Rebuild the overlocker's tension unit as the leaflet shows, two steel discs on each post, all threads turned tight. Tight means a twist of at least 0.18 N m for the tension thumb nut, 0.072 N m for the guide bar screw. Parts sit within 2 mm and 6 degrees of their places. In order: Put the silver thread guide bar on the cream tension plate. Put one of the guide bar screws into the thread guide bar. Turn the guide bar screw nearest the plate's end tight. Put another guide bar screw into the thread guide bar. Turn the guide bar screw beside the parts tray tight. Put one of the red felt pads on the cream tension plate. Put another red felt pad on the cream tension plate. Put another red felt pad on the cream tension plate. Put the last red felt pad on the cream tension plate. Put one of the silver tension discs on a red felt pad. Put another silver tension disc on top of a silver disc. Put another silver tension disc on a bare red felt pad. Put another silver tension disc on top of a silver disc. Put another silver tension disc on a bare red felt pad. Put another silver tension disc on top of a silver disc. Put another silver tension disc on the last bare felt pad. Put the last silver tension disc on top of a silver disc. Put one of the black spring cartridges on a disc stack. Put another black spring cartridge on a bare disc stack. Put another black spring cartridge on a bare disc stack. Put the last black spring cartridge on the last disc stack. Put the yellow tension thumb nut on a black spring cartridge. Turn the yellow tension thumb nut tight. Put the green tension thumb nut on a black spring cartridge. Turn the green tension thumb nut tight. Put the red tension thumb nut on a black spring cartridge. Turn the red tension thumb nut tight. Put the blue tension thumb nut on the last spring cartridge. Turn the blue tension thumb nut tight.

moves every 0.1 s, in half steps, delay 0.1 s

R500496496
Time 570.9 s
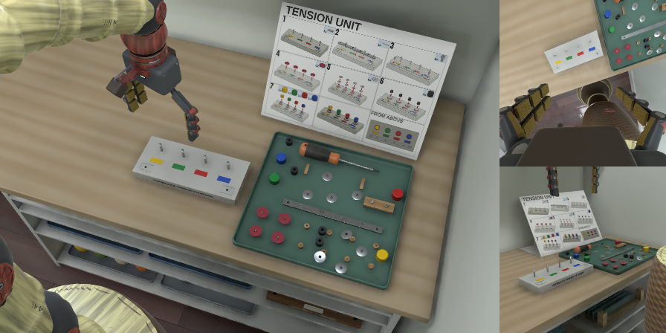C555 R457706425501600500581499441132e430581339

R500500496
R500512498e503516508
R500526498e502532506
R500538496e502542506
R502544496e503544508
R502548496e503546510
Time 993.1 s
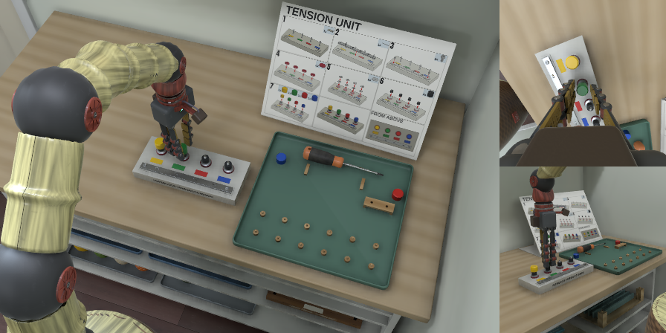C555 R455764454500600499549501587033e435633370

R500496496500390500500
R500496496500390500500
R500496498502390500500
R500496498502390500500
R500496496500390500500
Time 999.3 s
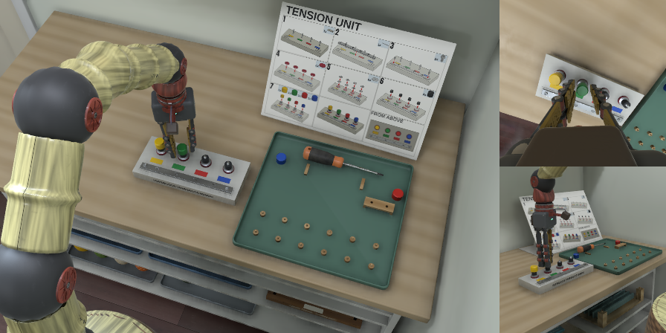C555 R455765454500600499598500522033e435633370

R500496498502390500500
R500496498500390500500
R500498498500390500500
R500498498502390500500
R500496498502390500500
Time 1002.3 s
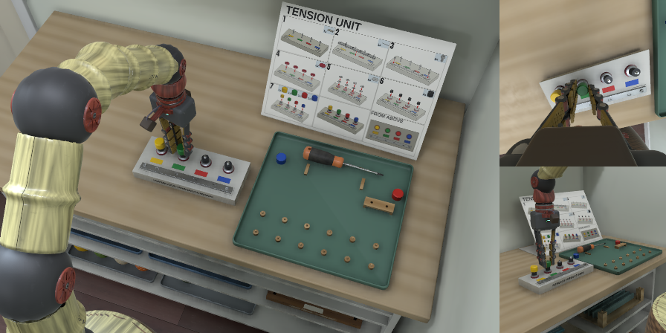C555 R455765453500600500578500437024e435633370

R502496498500610500500
R500496498500610500500
R500496498500610500500
R500496498500610500500
R500496498500610500500
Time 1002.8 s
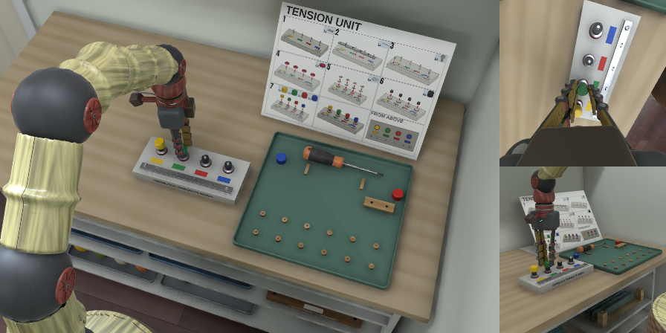C555 R455765453500600500485500401024e435633370

R500496498500610500500
R500496498500610500500
R500496498498610500500
R500496498498608500500
R500496498500602500510
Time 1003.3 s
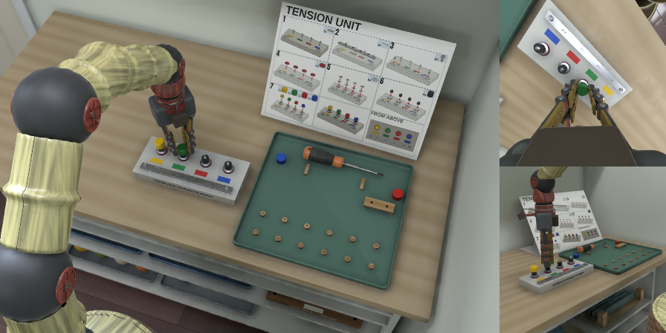C555 R455765453501600500407500463024e435633370

R500496498500564500509
hold
hold
hold
hold
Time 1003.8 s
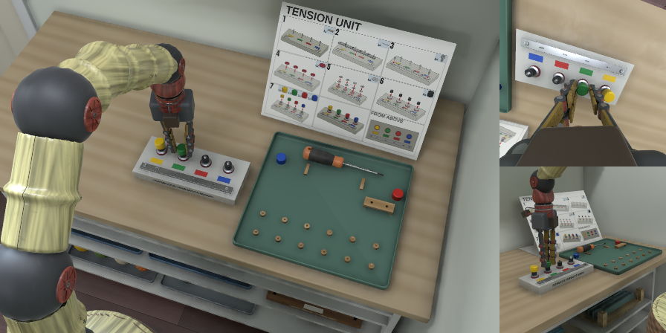C555 R455765454500600500400500500030e435633370

hold
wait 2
R502496496502456500500
R502496496502410502500
R500496496500394500500
R502496496500392500500
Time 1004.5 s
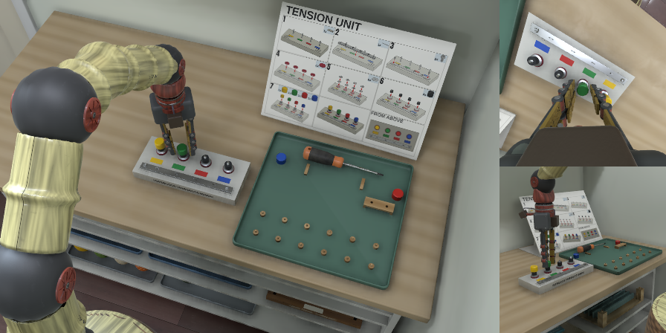C555 R455765453500600500405500468033e435633370

R500496496500392500500
R502496496502392500500
R502496496502392500500
R502496496500392500500
R500498498500392500500
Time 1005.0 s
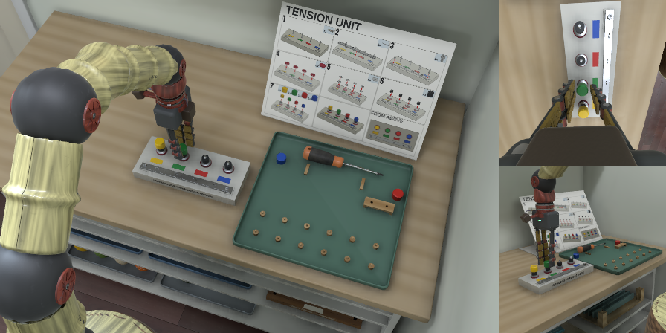C555 R455765453500600501478501402033e435633369

R500498498500392500500
R502496498500394500500
R502496498500394500500
R502496498500392500500
R500496498500392500500
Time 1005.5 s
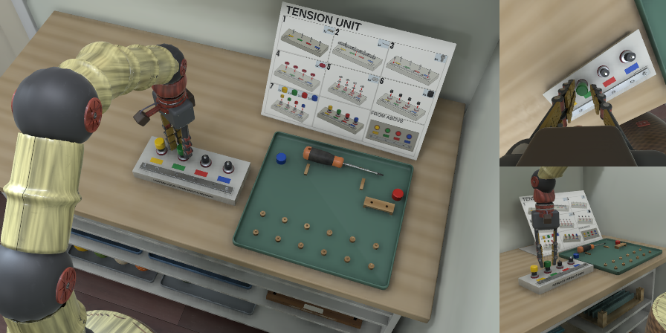C555 R455765453500600500571500430033e435633370

R500496498502392500500
R500496498502392500500
R502496498500392500500
R500496498500392500500
R500498498500394500500
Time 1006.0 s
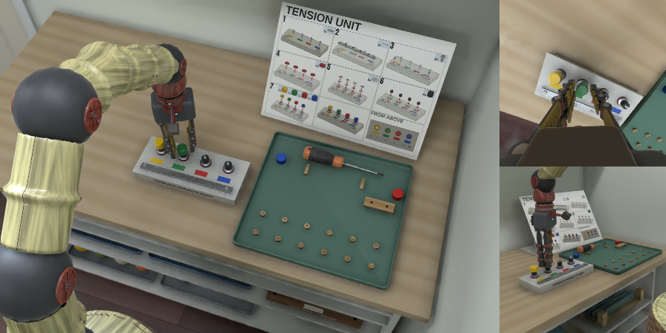C555 R455765453500600500597500525033e435633370

R500496498502402500484
R500496498502440500500
R500496496500490500500
R500498496500548500500
R502498498500592500500
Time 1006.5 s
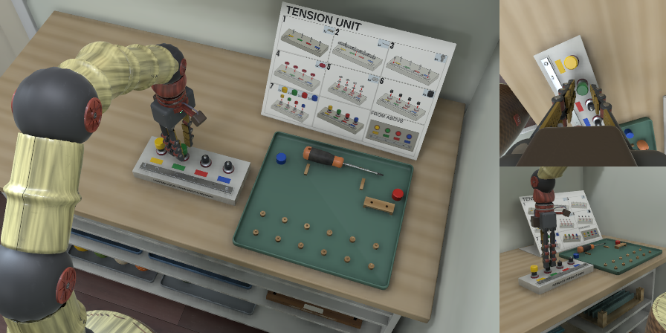C555 R455765453500600500563500578031e435633370

R502496498500612500500
R502496498500616500500
R502496498500616500500
R502496498500616500500
R502496498500616500500
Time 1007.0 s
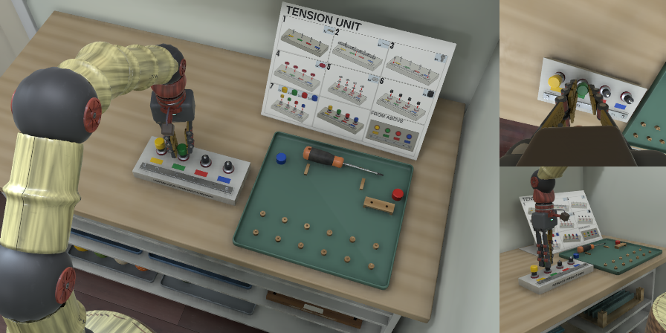C555 R455765453500600500600500490024e435633370

R502496498500616500500
R502496496500616500500
R502496496500614500500
R502496496500614500500
R502496496500616500500
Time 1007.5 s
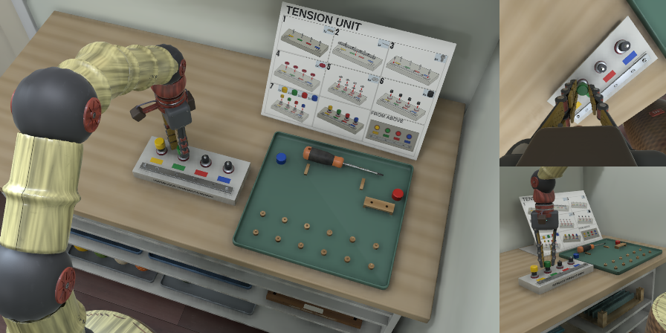C555 R455765453500600500537500407024e435633370

R502496496500616500500
R502496496500608500490
R502496496500570500500
R502496496500534500500
R502496496500524500500
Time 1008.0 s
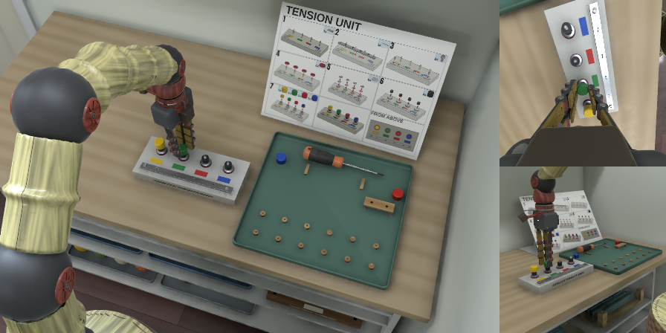C555 R455765453500600501447501415024e435633369

R502496496500528500500
R502496496500520500500
hold
hold
R502496496500500500511
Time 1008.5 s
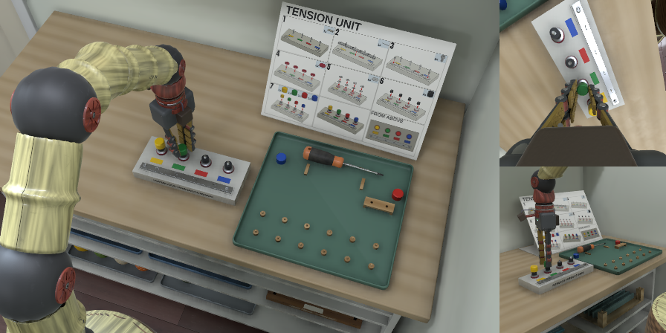C555 R455765453500600501433501426024e435633370

hold
hold
hold
hold
hold
R500494498
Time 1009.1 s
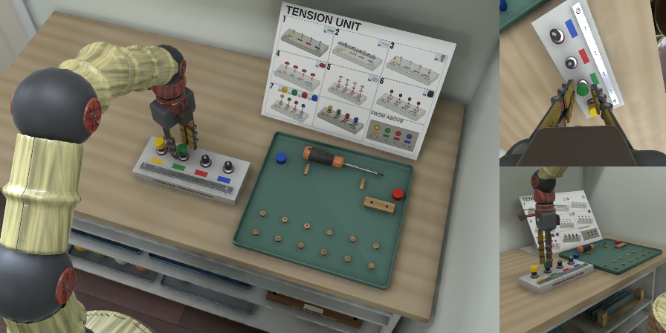C555 R455765453500600501433500426035e435633369

R502476496
R508458495
R537460489500494500500
R571474481500490500497
R593488477498486500500
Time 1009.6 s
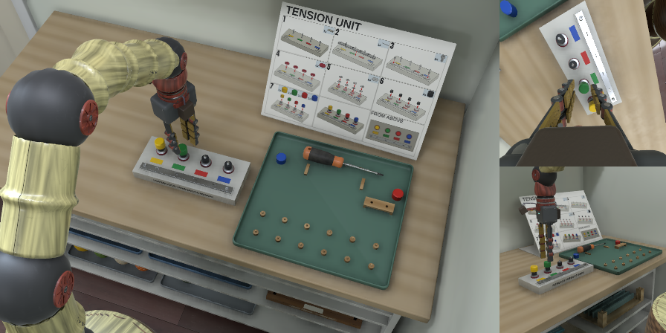C555 R458759452500600501434501424035e436631367

R603494477498484500500
R605498476500484500500
R602496475500484500500
R602496475500484498500
R604496474500484498500
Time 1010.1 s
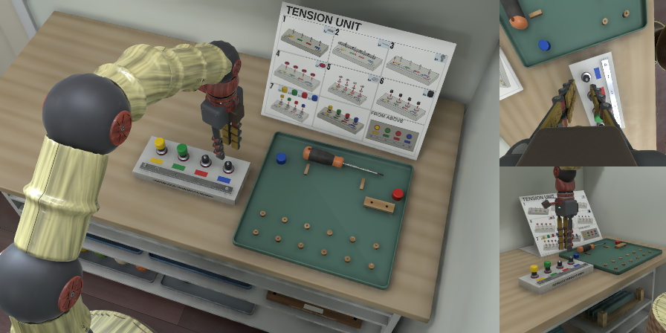C555 R485758447499600500446499416032e447632366

R604498474500484498500
R605496476500486498500
R603496477500486498500
R603496477500484498500
R602498475500484498500
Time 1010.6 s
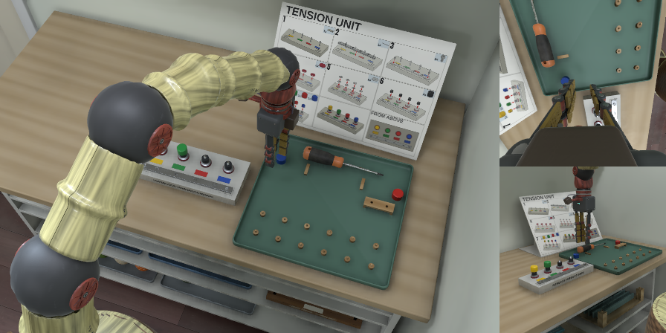C555 R514757440499600500459499409032e461636366

R602498475500484498500
R604496474500484498500
R605496476502484498500
R603498477502484498500
R603496477500484498500
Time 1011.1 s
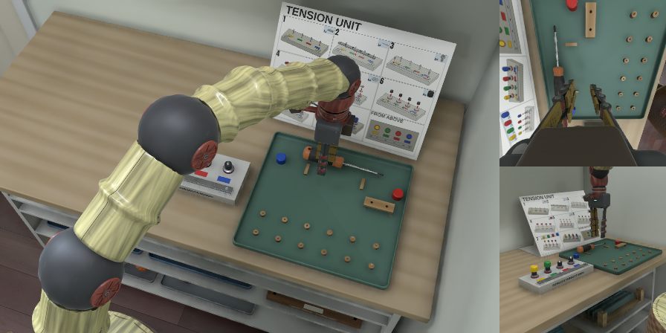C555 R543758434499600499473499404032e475644366

R602498475500484498500
R603498477500486498500
R599500477500486498500
R593506479500486498500
R575522483500486498500
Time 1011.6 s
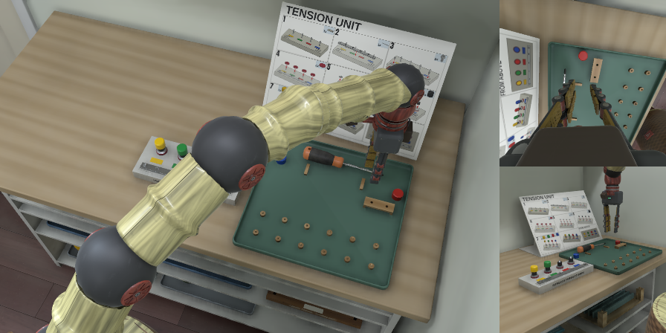C555 R571758428499600499487499401032e492656366

R555538486500488496500
R531544492502492496500
R514538497502494498500
R502528500500496498500
R498520500500498498500
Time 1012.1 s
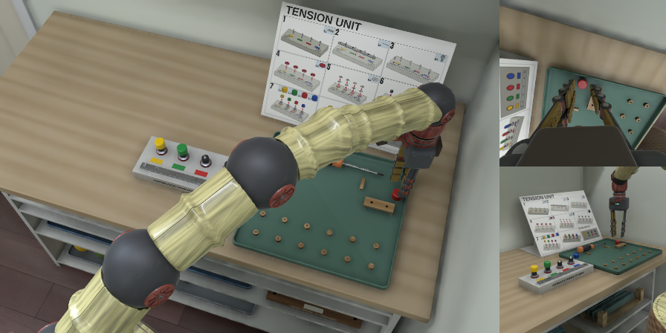C555 R585768425499600499497499400032e502668367

R496508500
hold
hold
hold
hold
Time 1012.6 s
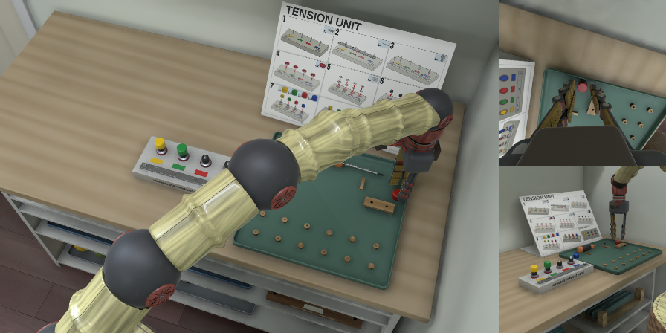C555 R586771425500600499498499400032e502670367

hold
R496496500
R494496500
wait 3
R496498500
R496502498
R496506498
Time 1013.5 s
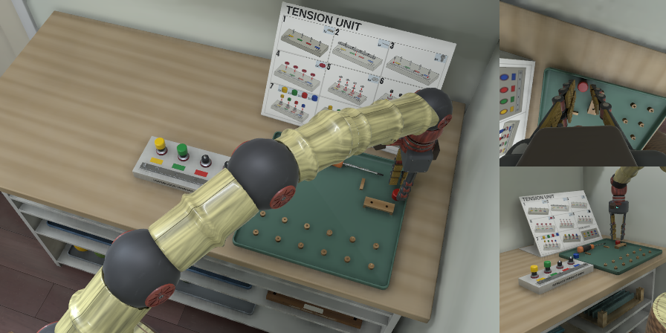C555 R585771425500600499498499400032e502670368

R498508498
R498508498
R498508498
R496508498
R496508498
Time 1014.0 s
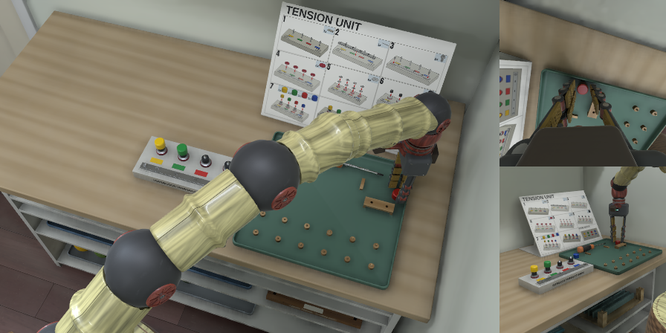C555 R585774425500600499498499400032e502671368

R496506498
R498502498
hold
R498496500
hold
R496496500500500500485
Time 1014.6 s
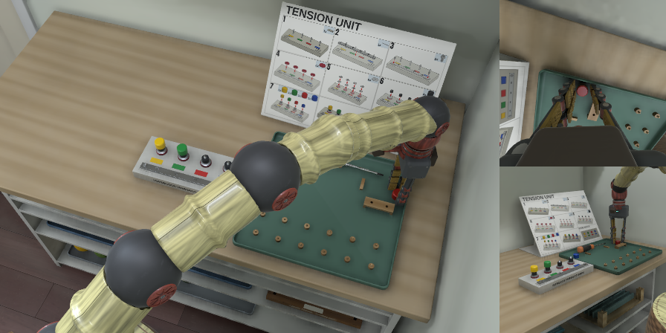C555 R585776425500600499498499400032e503672368

hold
hold
hold
hold
hold
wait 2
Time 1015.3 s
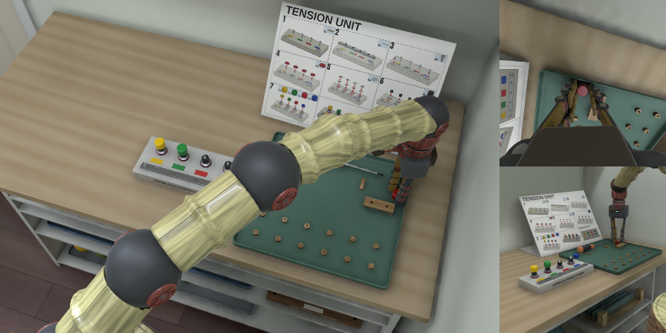C555 R585776425500600499498499400024e503672368

hold
R496496498500500500504
hold
hold
hold
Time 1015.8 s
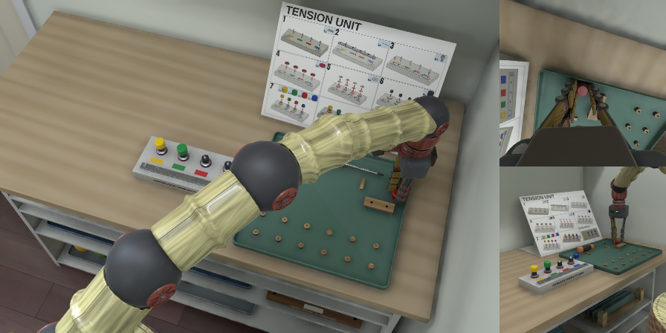C555 R585776425500600499498499400024e503672368

hold
R496476500
R490458501500494498500
R468452504500472498500
R442464508500448500500
R431474513500434500500
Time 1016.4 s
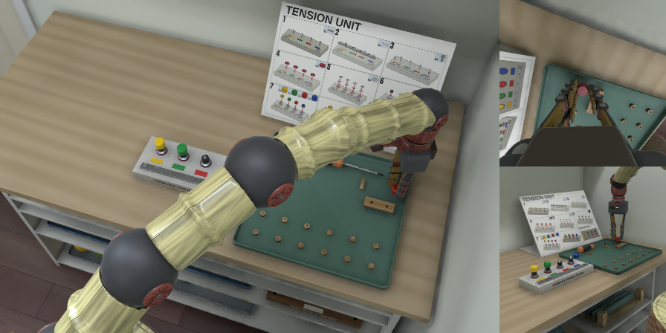C555 R582770425501600499507499400024e499666367

R427482513500428502500
R427486515500426502500
R427486513500426500500
R425486513500426500500
R425486513500426500500
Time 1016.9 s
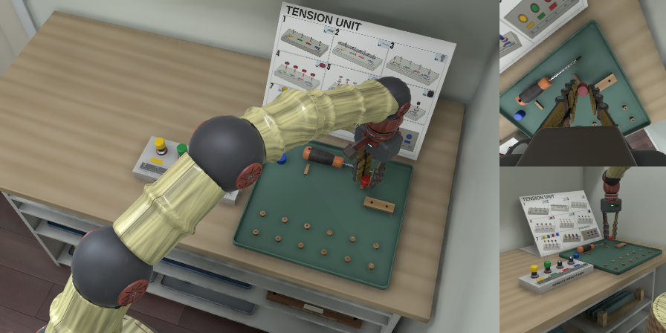C555 R563766429501600500568499427024e488654367

R425486513500426500500
R425486513498424502500
R427486513498424502500
R427486513500426502500
R427486511500426500500
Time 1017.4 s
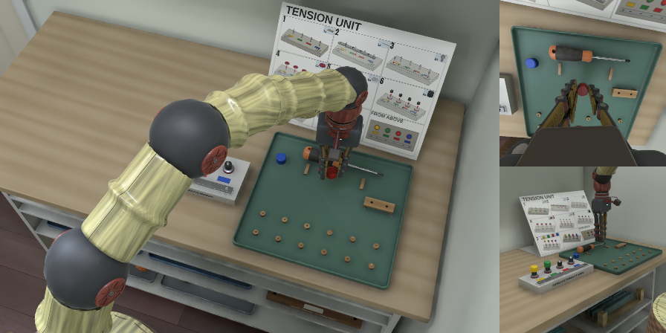C555 R543763434501600500599499489024e476645367

R427486513500426500500
R427486513500426502500
R427488513500426502500
R427488513500426502500
R427488511500424502500
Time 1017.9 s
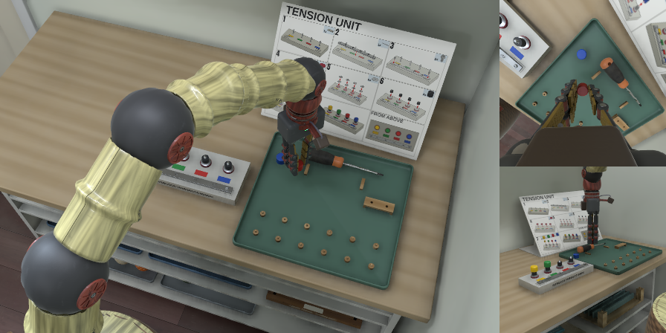C555 R523760438501600500582499557024e465639366

R429490511500424500500
R429490511502426500500
R427492513500426502500
R427490513500426502500
R429492511500426502500
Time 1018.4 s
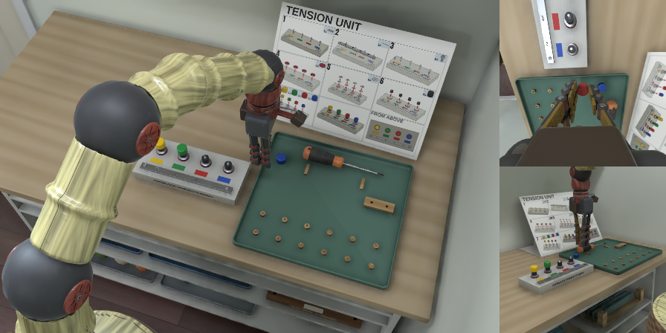C555 R503758442501600500525500597024e455634365

R429492511500426502500
R429494511500426502500
R429496513502426502500
R429498511502426502500
R433500511500430500500
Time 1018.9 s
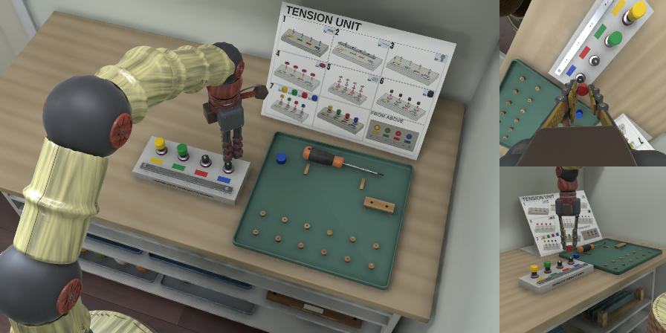C555 R483757446500600500456500590024e446631364

R442506508500440500500
R456510505500452502500
R474512502502472502500
R488512501
R496506498
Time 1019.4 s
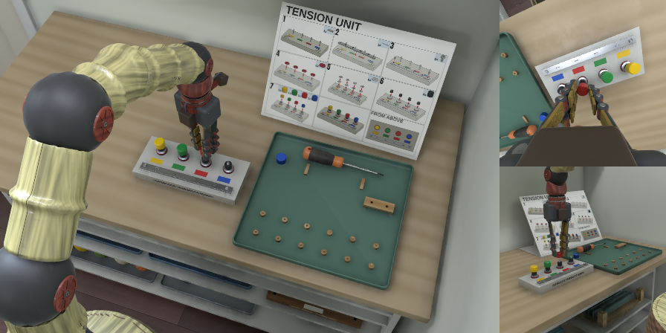C555 R469760449500600500418500558024e440631366

R500500498500500500500
hold
hold
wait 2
R504496496
hold
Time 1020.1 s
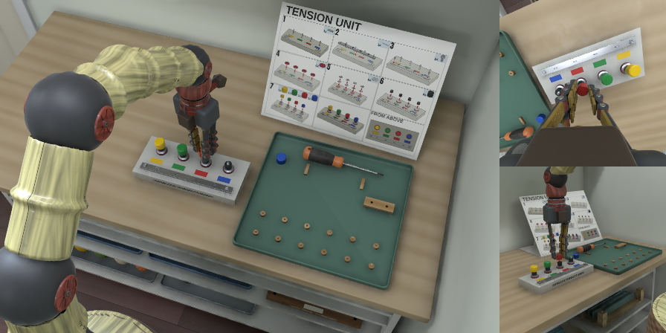C555 R469762449500600500418500557024e440632366

hold
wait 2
R500500496
R502502494
R502502494
R500502496
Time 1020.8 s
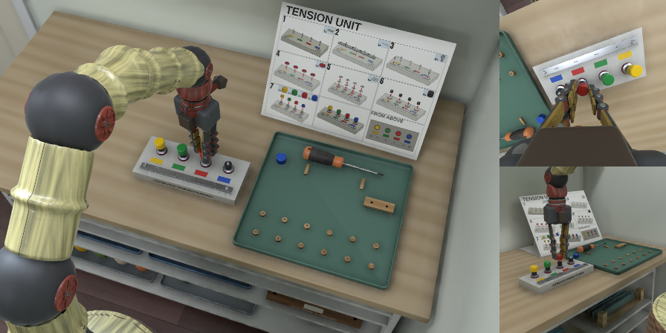C555 R469762448500600500418500557024e441632366

R500502498
R500502498
R500502498
hold
R500496498
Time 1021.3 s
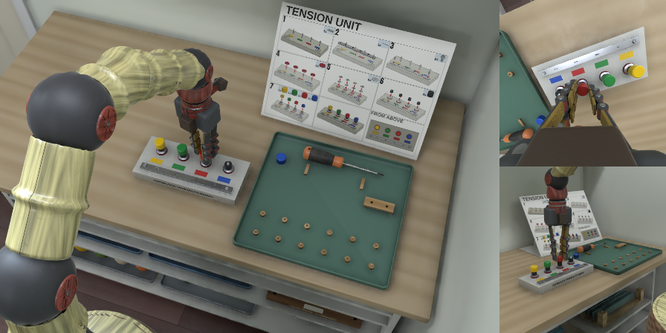C555 R469764448500600500418500557024e441632367

hold
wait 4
R502496498500546500500
R502496498500592500500
R502496498500608500500
R502496498500608500500
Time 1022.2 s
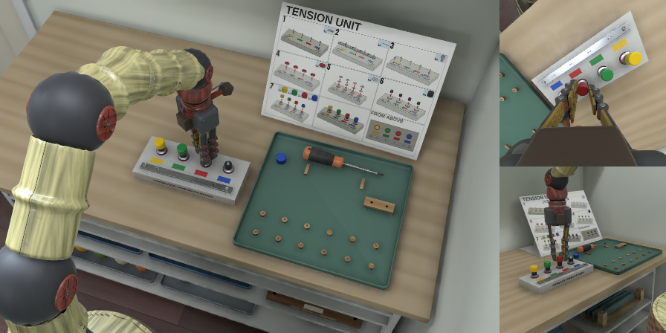C555 R469764448500600500442500581024e441632367

R502496498500608500500
R504496498500608500500
R504496498500610500500
R504496496500610500500
R504496496500610500500
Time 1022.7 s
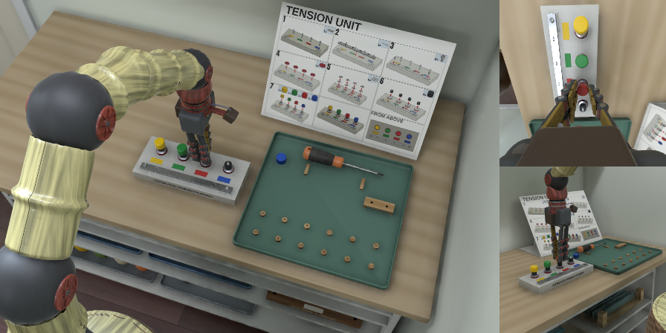C555 R469764449500600500540500592024e441632367

R504496496500610500500
R504496496500608500500
R504496494498608500500
R504496494498610500500
R504496494500610500500
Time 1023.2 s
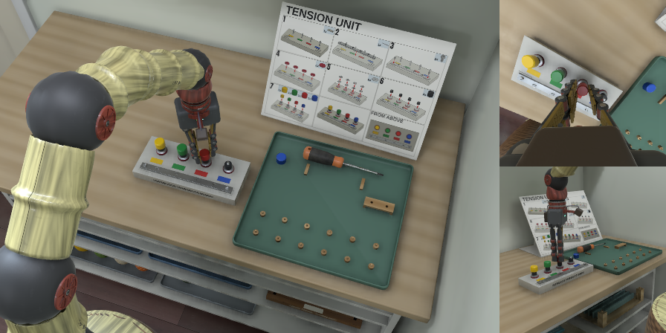C555 R469764449501600500597499523024e441632367

R502498494500608500500
R502498494500608502500
R501498492500610502500
R501498492498610500500
R500498494498610500500
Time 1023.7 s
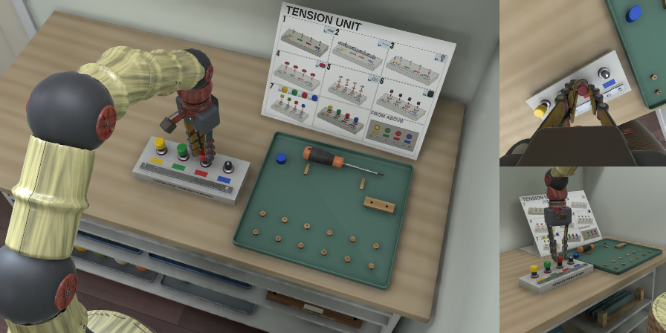C555 R469764448500600500562500421024e441632367

R500498494500610502500
R500498494500608500500
R500498494498608500500
R500498494500610500500
R500498494500610500500
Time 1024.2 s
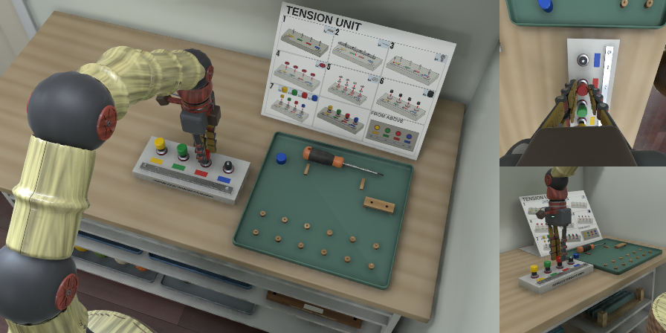C555 R469764448500600500464500407024e441633367

R500498496498608500500
R498498496498608500500
R500498496500610500500
R500498496500602502510
R500498498500562502509
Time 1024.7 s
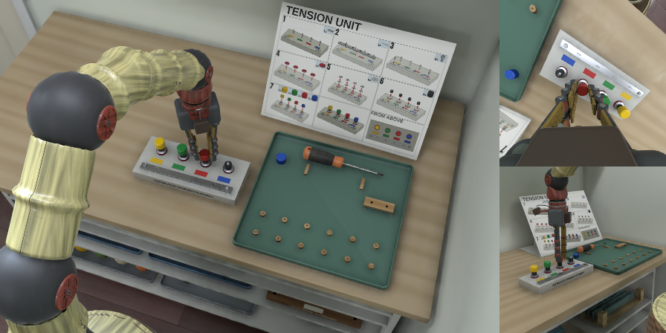C555 R469764448500600500401500483024e441632367

R500498496500522500500
hold
hold
hold
hold
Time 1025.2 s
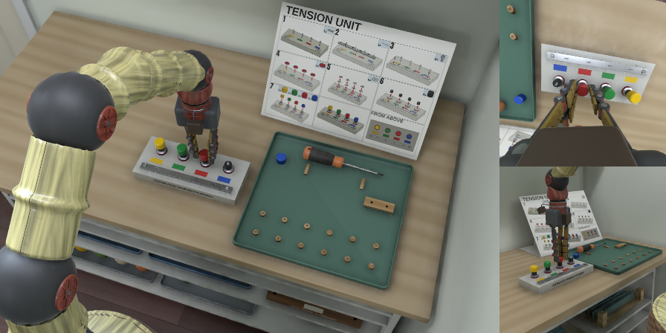C555 R469764448500600500401500511031e441632367

hold
hold
R500496498500454500500
R500496498500408500500
R502496498500390500500
R502496498500390500500
